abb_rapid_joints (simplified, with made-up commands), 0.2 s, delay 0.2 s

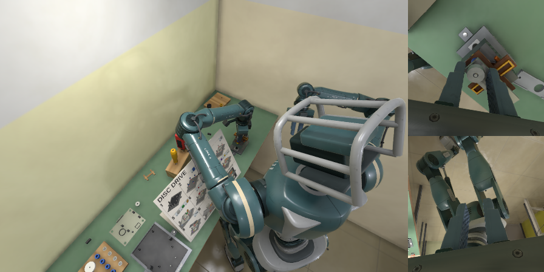R joints 101 62 -97 112 -55 100 -106, 322 -235 195, -47 18 -87, -36 -93 0, 20. L joints 107 14 -110 96 -75 73 -31, 431 10 131, 0 0 -100, 95 -31 0, 28. Torso joints 363. Base. Camera -100 368 958, 57 -18 -80, -31 -95 -1
T_ROB_R: MoveAbsJ [101.3,61.6,-96.7,112.4,-55.0,99.7,-105.5], v10, fine, tool0;
T_ROB_R: g_MoveTo 20.0;
T_ROB_L: MoveAbsJ [106.6,14.2,-109.7,95.7,-75.0,73.5,-31.4], v10, fine, tool0;
T_ROB_L: g_MoveTo 28.5;
Set_torso [363.0];
Set_base [0.0,0.0,0.0];

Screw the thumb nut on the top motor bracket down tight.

T_ROB_R: MoveAbsJ [101.2,61.5,-96.7,112.4,-55.1,99.6,-105.6], v10, fine, tool0;
T_ROB_L: MoveAbsJ [110.1,12.9,-114.1,95.8,-71.3,69.7,18.6], v100, fine, tool0;
Set_torso [363.9];
